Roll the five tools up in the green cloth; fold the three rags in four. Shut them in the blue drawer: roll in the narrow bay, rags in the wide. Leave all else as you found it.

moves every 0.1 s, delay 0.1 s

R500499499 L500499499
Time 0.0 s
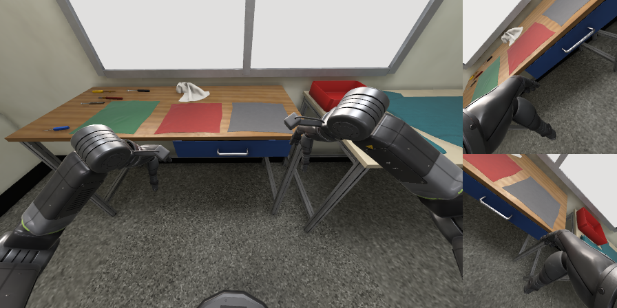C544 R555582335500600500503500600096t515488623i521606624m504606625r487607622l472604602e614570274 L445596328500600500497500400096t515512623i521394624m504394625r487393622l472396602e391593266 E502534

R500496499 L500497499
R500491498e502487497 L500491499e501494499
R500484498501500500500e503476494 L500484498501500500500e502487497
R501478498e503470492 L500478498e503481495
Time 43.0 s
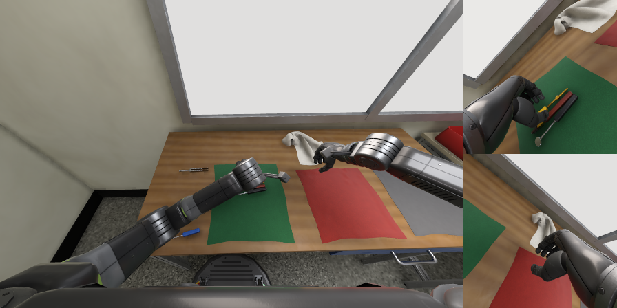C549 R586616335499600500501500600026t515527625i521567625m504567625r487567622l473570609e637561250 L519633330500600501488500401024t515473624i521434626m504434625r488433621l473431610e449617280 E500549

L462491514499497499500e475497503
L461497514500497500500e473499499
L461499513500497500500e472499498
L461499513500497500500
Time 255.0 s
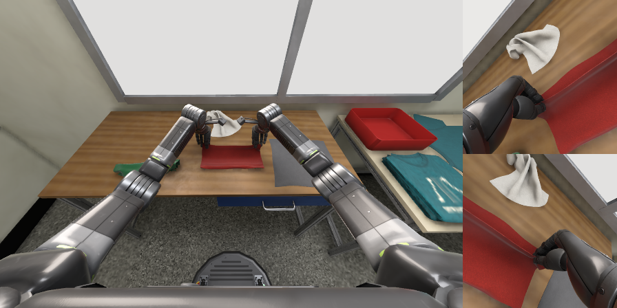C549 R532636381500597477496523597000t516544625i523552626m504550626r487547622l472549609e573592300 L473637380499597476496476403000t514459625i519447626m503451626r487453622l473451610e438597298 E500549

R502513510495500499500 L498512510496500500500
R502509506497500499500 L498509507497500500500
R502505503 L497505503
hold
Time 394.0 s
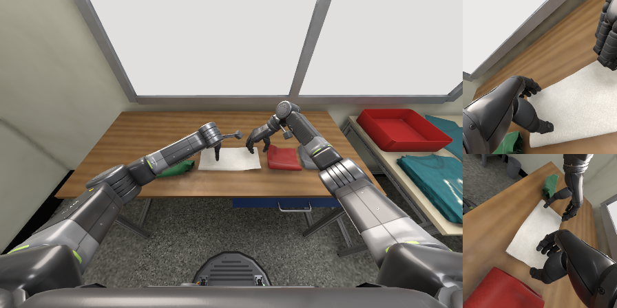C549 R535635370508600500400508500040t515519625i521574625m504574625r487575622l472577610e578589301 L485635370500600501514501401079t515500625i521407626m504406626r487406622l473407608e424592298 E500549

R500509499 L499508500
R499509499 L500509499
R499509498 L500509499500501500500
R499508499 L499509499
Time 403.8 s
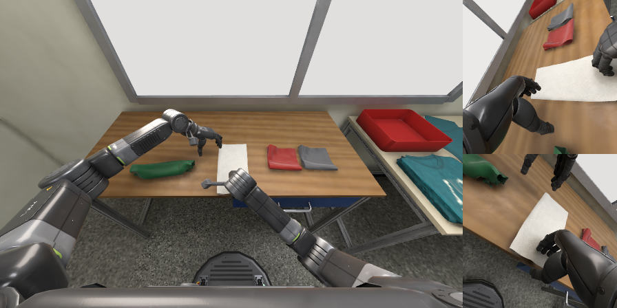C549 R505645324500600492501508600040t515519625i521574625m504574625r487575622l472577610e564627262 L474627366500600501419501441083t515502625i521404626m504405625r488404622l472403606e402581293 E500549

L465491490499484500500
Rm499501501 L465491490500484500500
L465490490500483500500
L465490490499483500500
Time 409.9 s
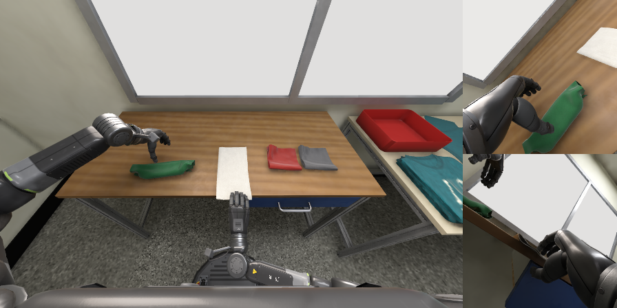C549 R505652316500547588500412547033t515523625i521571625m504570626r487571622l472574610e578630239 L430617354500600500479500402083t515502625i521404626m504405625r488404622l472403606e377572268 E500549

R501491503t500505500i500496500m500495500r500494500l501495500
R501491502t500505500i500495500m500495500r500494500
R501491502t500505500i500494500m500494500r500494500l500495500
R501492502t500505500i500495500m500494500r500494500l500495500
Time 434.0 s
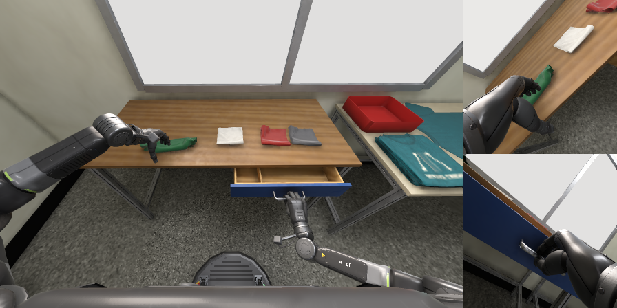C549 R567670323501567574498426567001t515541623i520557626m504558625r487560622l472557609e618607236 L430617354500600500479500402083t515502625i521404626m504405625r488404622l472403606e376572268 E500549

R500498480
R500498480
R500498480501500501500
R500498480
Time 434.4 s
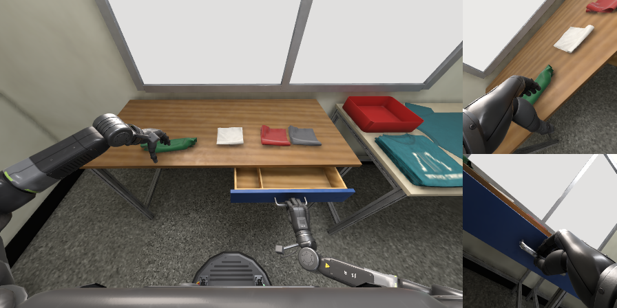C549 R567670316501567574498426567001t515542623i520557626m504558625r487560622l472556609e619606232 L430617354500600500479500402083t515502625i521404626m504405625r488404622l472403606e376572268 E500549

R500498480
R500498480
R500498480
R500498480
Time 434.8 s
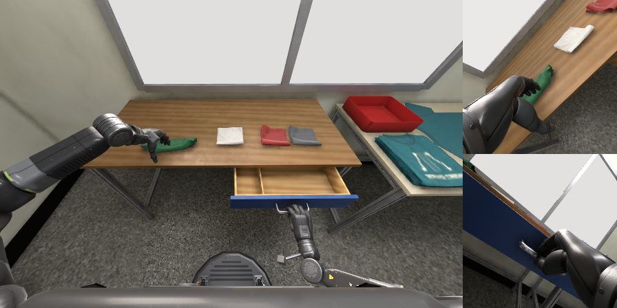C549 R567670310501567574498426567001t515542623i520557626m504558625r487560622l472556609e619605230 L430617354500600500479500402083t515502625i521404626m504405625r488404622l472403606e376572268 E500549

R500498480
R500498480
R500498480
R500498481
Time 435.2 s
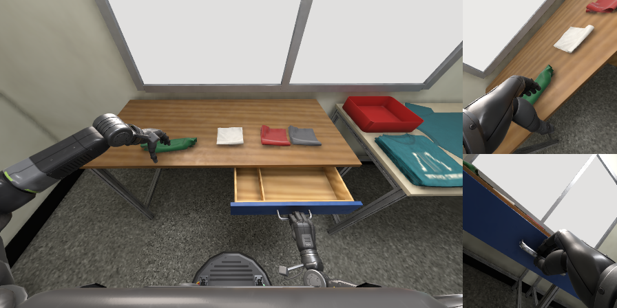C549 R567670302501567574498426567001t515542623i520557626m504558625r487560622l472556609e620604227 L430617354500600500479500402083t515502625i521404626m504405625r488404622l472403606e376572268 E500549

R500498483
R500498487
R500498490
R500498493
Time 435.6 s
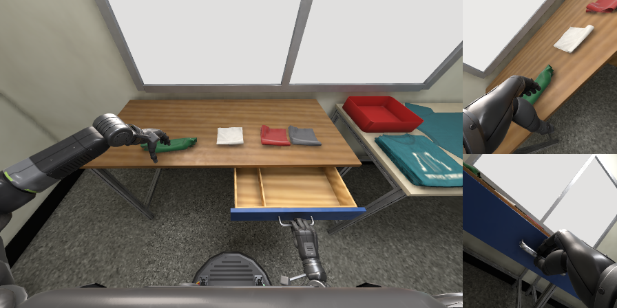C549 R567670296501567574498426567001t515542623i520557626m504558625r487560622l472556609e621603224 L430617354500600500479500402083t515502625i521404626m504405625r488404622l472403606e376572268 E500549

hold
hold
hold
R500498497
R500498494
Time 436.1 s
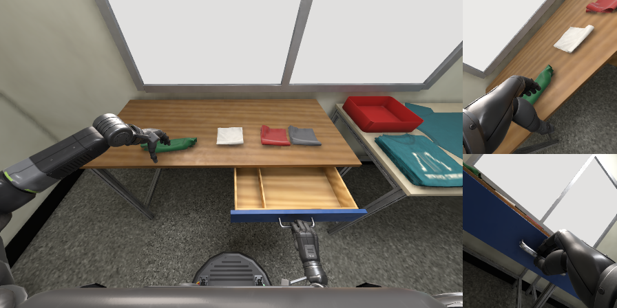C549 R567670295501567574498426567001t515542623i520557626m504558625r487560622l472556609e621603224 L430617354500600500479500402083t515502625i521404626m504405625r488404622l472403606e376572268 E500549

R500498492
R500498492
R500498492
R500498492
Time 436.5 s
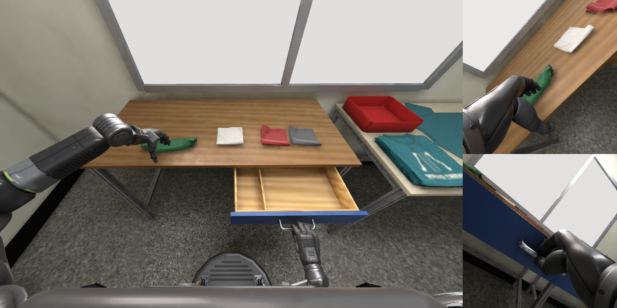C549 R567670292501567574498426567001t515542623i520557626m504558625r487560622l472556609e621602223 L430617354500600500479500402083t515502625i521404626m504405625r488404622l472403606e376572268 E500549

R499498492
R499498493
R500498492
R500498492
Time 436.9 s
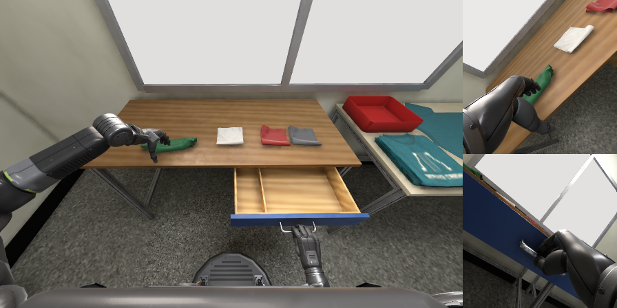C549 R567670290501567574498426567001t515542623i520557626m504558625r487560622l472556609e621602222 L430617354500600500479500402083t515502625i521404626m504405625r488404622l472403606e376572268 E500549

R499498492
R499498492
R499498492
R499498492
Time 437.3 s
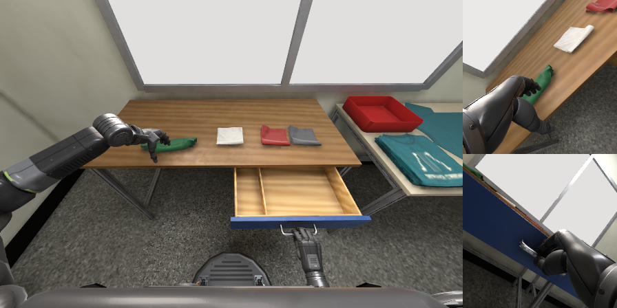C549 R567670287501567574498426567001t515542623i520557626m504558625r487560622l472556609e621602221 L430617354500600500479500402083t515502625i521404626m504405625r488404622l472403606e376572268 E500549

R499498492
R499498492
R499498492
R499498492
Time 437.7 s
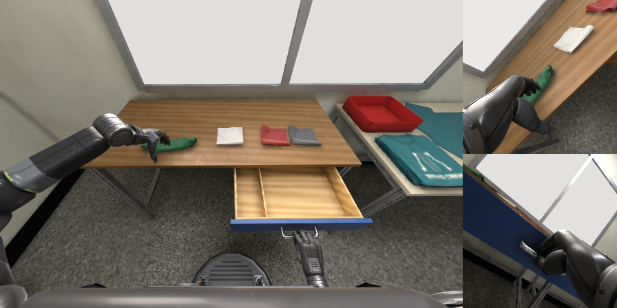C549 R567670285501567574498426567001t515542623i520557626m504558625r487560622l472556609e621601220 L430617354500600500479500402083t515502625i521404626m504405625r488404622l472403606e376572268 E500549

R499498492
R499498492
R499498492
R499498492
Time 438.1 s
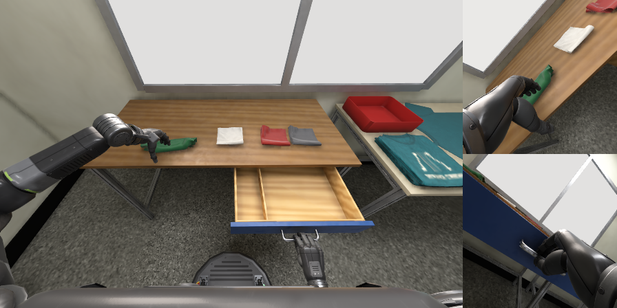C549 R567670282501567574498426567001t515542623i520557626m504558625r487560622l472556609e621601219 L430617354500600500479500402083t515502625i521404626m504405625r488404622l472403606e376572268 E500549

R499498492
R499498492
R499498492
R499498492
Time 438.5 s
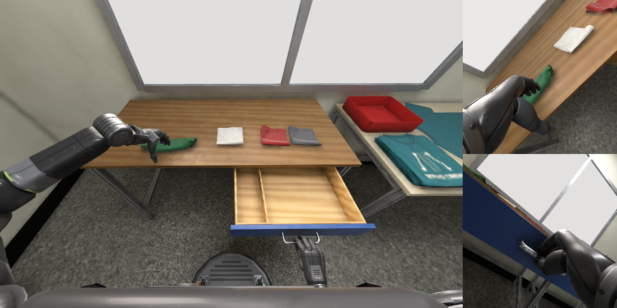C549 R567670280501567574498426567001t515542623i520557626m504558625r487560622l472556609e621601218 L430617354500600500479500402083t515502625i521404626m504405625r488404622l472403606e376572268 E500549

R499498492
R499498492
R499498492
R499498492
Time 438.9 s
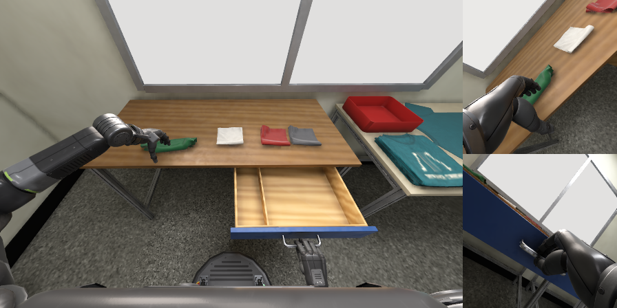C549 R567670277501567574498426567001t515542623i520557626m504558625r487560622l472556609e621601217 L430617354500600500479500402083t515502625i521404626m504405625r488404622l472403606e376572268 E500549

R499498492
R499498492
R499498492
R499498492
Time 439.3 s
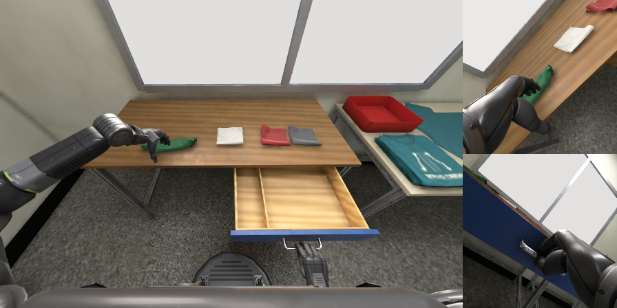C549 R567670275501567574498426567001t515542623i520557626m504558625r487560622l472556609e621600216 L430617354500600500479500402083t515502625i521404626m504405625r488404622l472403606e376572268 E500549

R499498492
R499498492
R499498492
R499498492
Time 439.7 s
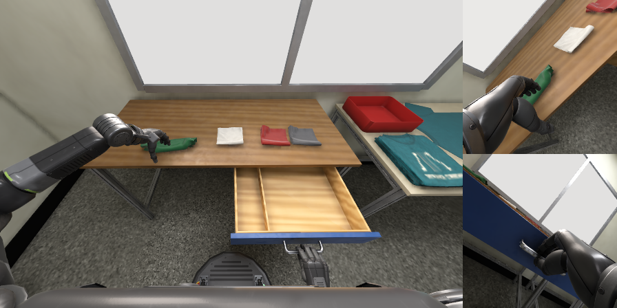C549 R567670272501567574498426567001t515542623i520557626m504558625r487560622l472556609e621600216 L430617354500600500479500402083t515502625i521404626m504405625r488404622l472403606e376572268 E500549

R499498492
R499498492
R499498493
R499498493
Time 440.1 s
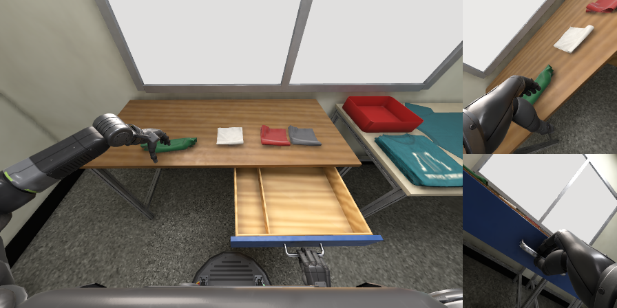C549 R567670270501567574498426567001t515542623i520557626m504558625r487560622l472556609e621600214 L430617354500600500479500402083t515502625i521404626m504405625r488404622l472403606e376572268 E500549

R499498492
R499498492
R499498492
R499498492
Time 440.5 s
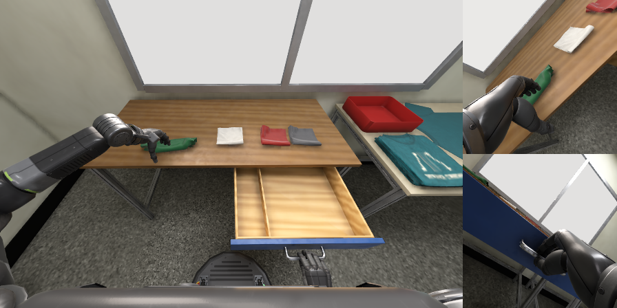C549 R567670267501567574498426567001t515542623i520557626m504558625r487560622l472556609e621600214 L430617354500600500479500402083t515502625i521404626m504405625r488404622l472403606e376572268 E500549

R499498492
R499498492
R499498492
R499498492
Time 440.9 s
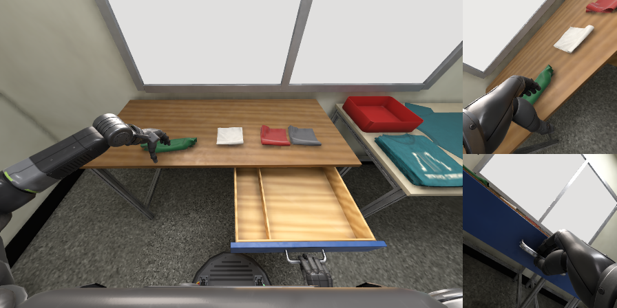C549 R567670265501567574498426567001t515542623i520557626m504558625r487560622l472556609e621600213 L430617354500600500479500402083t515502625i521404626m504405625r488404622l472403606e376572268 E500549

R499498493
R499498492
R499498492
R498498492
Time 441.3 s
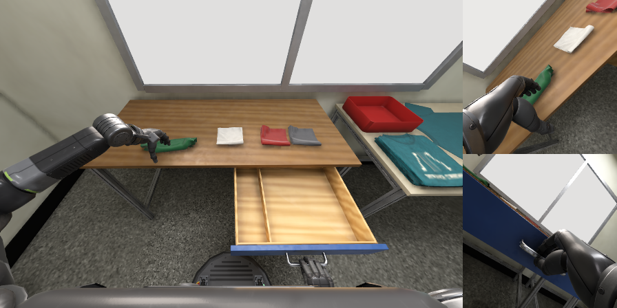C549 R567670262501567574498426567001t515542623i520557626m504558625r487560622l472556609e620600212 L430617354500600500479500402083t515502625i521404626m504405625r488404622l472403606e376572268 E500549

R498498492
R499498492
R499498492
R498498493
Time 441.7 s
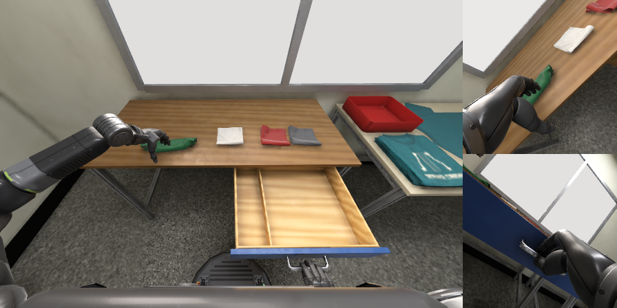C549 R567670260501567574498426567001t515542623i520557626m504558625r487560622l472556609e620600211 L430617354500600500479500402083t515502625i521404626m504405625r488404622l472403606e376572268 E500549

R498498494
hold
hold
hold
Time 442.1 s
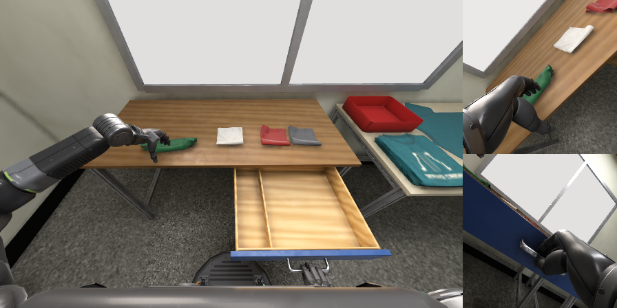C549 R567670258501567574498426567001t515542623i520557626m504558625r487560622l472556609e620599210 L430617354500600500479500402083t515502625i521404626m504405625r488404622l472403606e376572268 E500549

hold
R499498496
R499498494
R498498494
R498498494
R498497493
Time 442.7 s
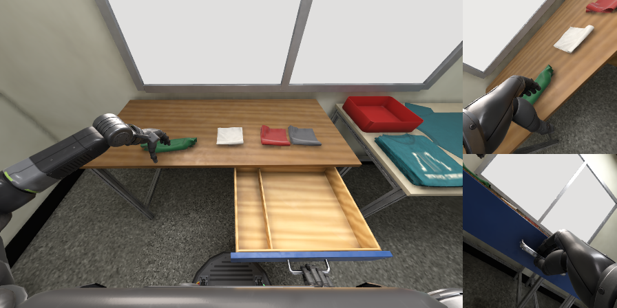C549 R567670257501567574498426567001t515542623i520557626m504558625r487560622l472556609e620600210 L430617354500600500479500402083t515502625i521404626m504405625r488404622l472403606e376572268 E500549

R498497492
R499499500500500500500
hold
R499498500
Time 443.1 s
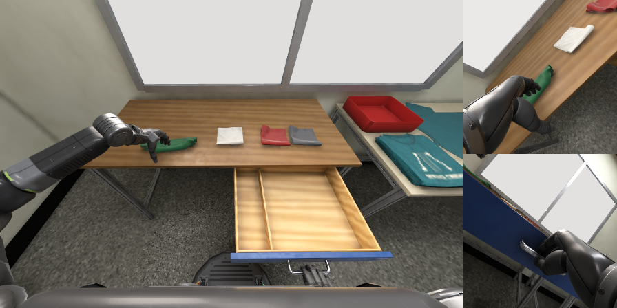C549 R567670257501567574497426567000t515542623i520557626m504558625r487560622l472557609e620599209 L430617354500600500479500402083t515502625i521404626m504405625r488404622l472403606e376572268 E500549

hold
hold
hold
R499497499500500502500t502518493i500489496m500495498r500497499l501498500
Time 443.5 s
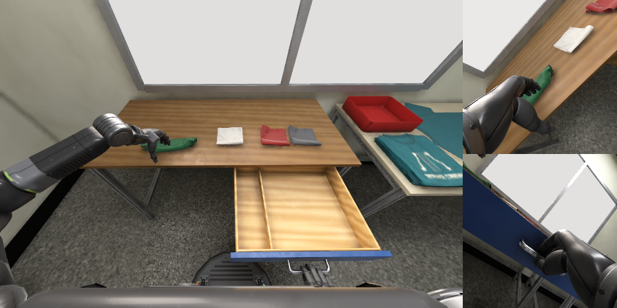C549 R567670258502567574497426567000t515542623i520557626m504557625r487560622l472556609e620599210 L430617354500600500479500402083t515502625i521404626m504405625r488404622l472403606e376572268 E500549

Rt500502500i500499500m500499500r500499500l500499500
Rt500499500i500501500m500501500r500501500l500501500
Ri500501500m500502500r500502500l500502500
Rt500499499i500501499m500502499r500503500
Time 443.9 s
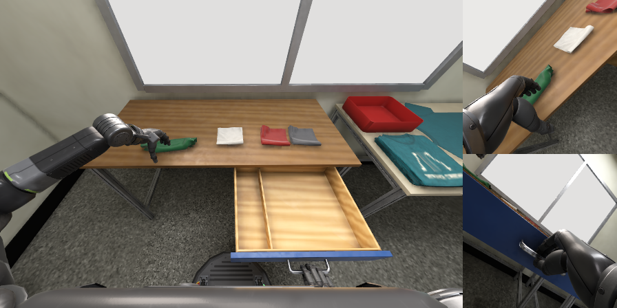C549 R567670257501567574498426567005t515539624i520559626m504559626r487561622l472557610e620599210 L430617354500600500479500402083t515502625i521404626m504405625r488404622l472403606e376572269 E500549

Rt500499499i500502499m500502499r500503500l500504500
Rt500491499i500507499m500507499r500507500l500506500
Rt501483500i500513499m500512499r500510500l501511500
Rt500485501i500510500m500510500r500508500l500508500
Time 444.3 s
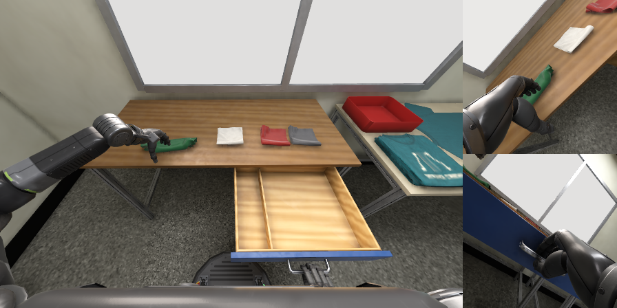C549 R567670257500567574498426567015t515534623i520564625m504564625r487567622l472562610e620599210 L430617354500600500479500402083t515502625i521404626m504405625r488404622l472403606e376572269 E500549

Rt500492501i501505501m500504501r500502500l501508499
Rt500499501i501500501l500505499
Rt500501500l500504500
Rm500499500
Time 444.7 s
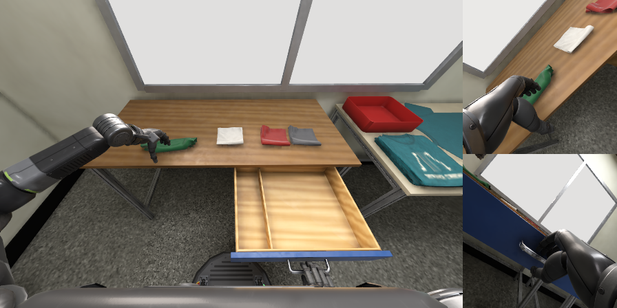C549 R567670257500567574498426567032t515523624i521571626m504571626r487571622l472573609e620599210 L430617354500600500479500402083t515502625i521404626m504405625r488404622l472403606e376572269 E500549

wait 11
R500500502
hold
hold
hold
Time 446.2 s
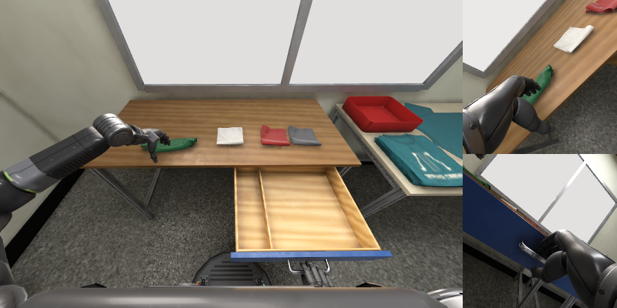C549 R567670258500567574498426567032t515523624i521571626m504570626r487571622l472573609e620599210 L430617354500600500479500402083t515502625i521404626m504405625r488404622l472403606e376572269 E500549

R500495496 L501500501
R500491491500501501500 L503500500
R501484487 L505500499
R502478486499500501500 L506500499
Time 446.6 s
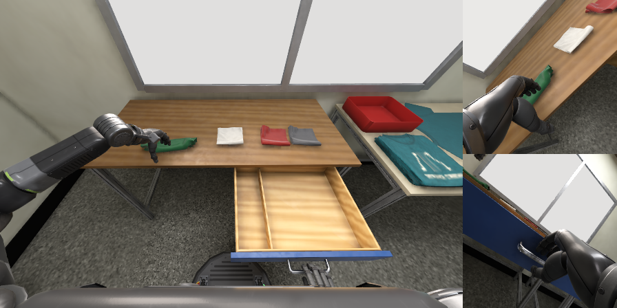C549 R567667255501567574499426567032t515523624i521571626m504570626r487571622l472573609e621598209 L431617354500600500479500402083t515502625i521404626m504405625r488404622l472403606e376572269 E500549

R503469491499500501500 L508501499
R503461497 L509501498501500500500
R502457503 L509501498
R502459508 L509501498
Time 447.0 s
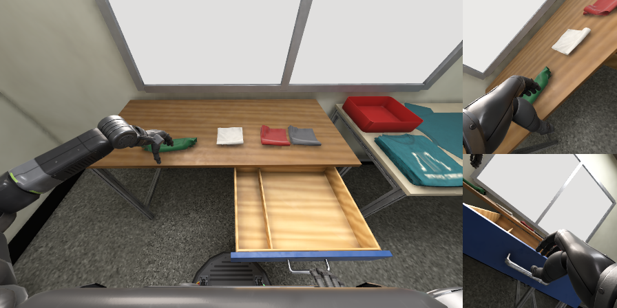C549 R568653252500568574500426568032t515523624i521571626m504570626r487571622l472573609e626590209 L434617353500600501479501402083t515502625i521404626m504405625r488404622l472403606e377573270 E500549

R502466520500499500500 L510501498
R501475533499499500500 L509500499
R501483541498499500500 L509500499
R500489543497499500500 L509500498501500500500
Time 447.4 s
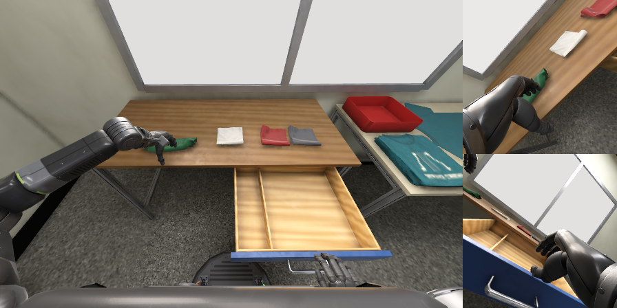C549 R568640261500569572499428569032t515523624i521571626m504570626r487571622l472573609e632581215 L438618352500600501479501402083t515502625i521404626m504405625r488404622l472403606e378574271 E500549

R500491543497499500500 L509501497
R500491543498499500500 L509501498
R500490543498499500500 L509501498
R500490544497499500500 L509500498500500499500
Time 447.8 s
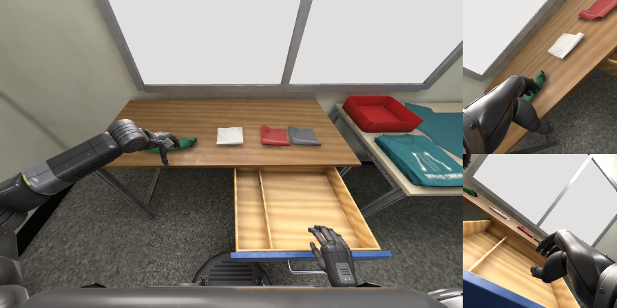C549 R568636282499572569498431572032t515523624i521571626m504570626r487571622l472573609e635576224 L442618351500600502479502402083t515502625i521404626m504405625r488404622l472403606e379576272 E500549

R499491543497499500500 L509500498
R496490542496499500500 L509501498
R491489542492499499500 L509501497501500500500
R486488541488498498500 L509500497
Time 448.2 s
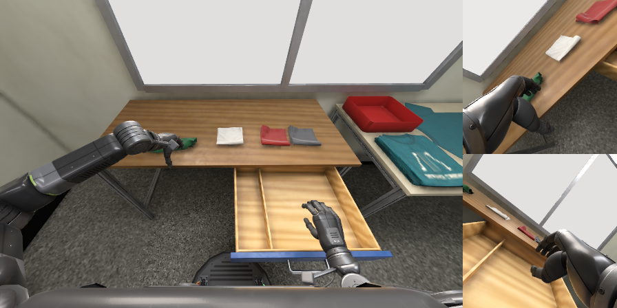C549 R567633298498576565497435576032t515523624i521571626m504570626r487571622l472573609e636575228 L446618349501600503479503402083t515502625i521404626m504405625r488404622l472403606e380577273 E500549

R482487539487497499500e496511521 L509500498
R480487539487497499500e493517525 L509501498
R479487539486497499500e490521530 L509501497
R479488539486497499500 L509500497501500500500
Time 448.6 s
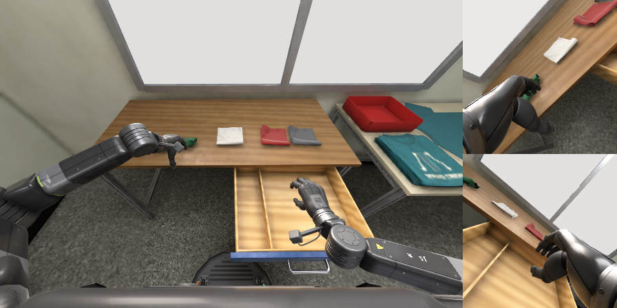C549 R559628316497588547492453588032t515523624i521571626m504570626r487571622l472573609e633583239 L450619348501600503479504402083t515502625i521404626m504405625r488404622l472403606e382579274 E500549

R480488539486497498500 L509500497
R480488539486496498500 L509500497
R480488538486496499500 L509500498
R480489537486497499500 L509500497
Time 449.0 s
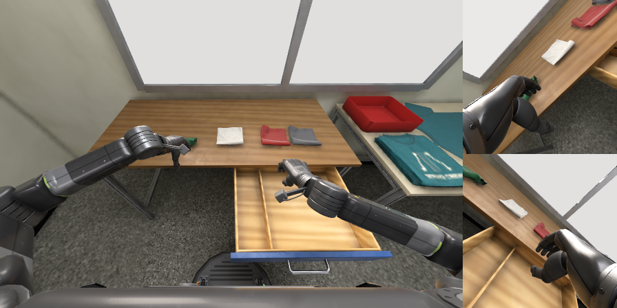C549 R551624330498595530487470594032t515523624i521571626m504570626r487571622l472573609e627589253 L454619347501600504479504402083t515502625i521404626m504405625r488404622l472403606e383580275 E500549

R482490532488498499500 L508500497501499500500
R485491526490498499500 L506500497
R489493519493498499500 L505500497
R492494513495499500500e490496518 L503499498
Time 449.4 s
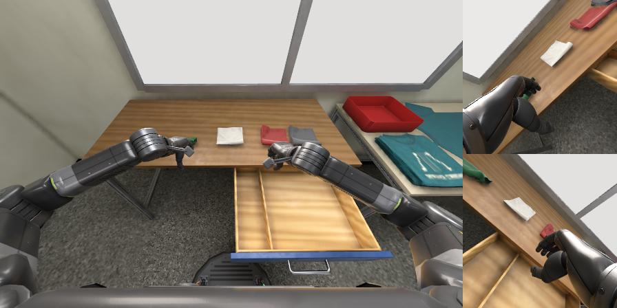C549 R544620343499599513484487598032t515523624i521571626m504570626r487571622l472573609e617592271 L457619346501600505480505402083t515502625i521404626m504405625r488404622l472403606e385581276 E500549

R496497507 L502499499
hold
hold
hold
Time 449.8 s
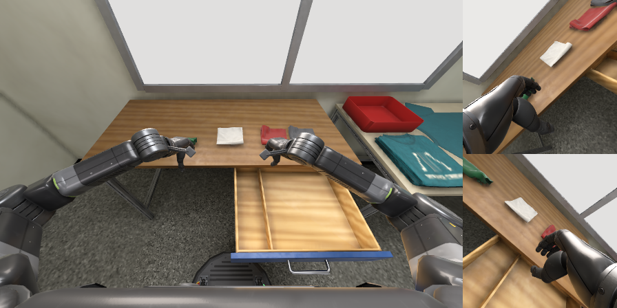C549 R542619346498600510483490598032t515523624i521571626m504570626r487571622l472573609e614591276 L458620346501600505480505402083t515502625i521404626m504405625r488404622l472403606e386582277 E500549

hold
hold
R500498498 L499498498
R500498497
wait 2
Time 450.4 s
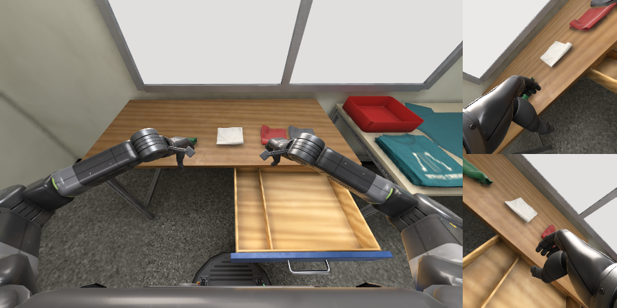C549 R542619345498599510483490598032t515523624i521571626m504570626r487571622l472573609e614591276 L457619345501600505480505402083t515502625i521404626m504405625r488404622l472403606e385581276 E500549

hold
B501503501
B504510502
B508520504
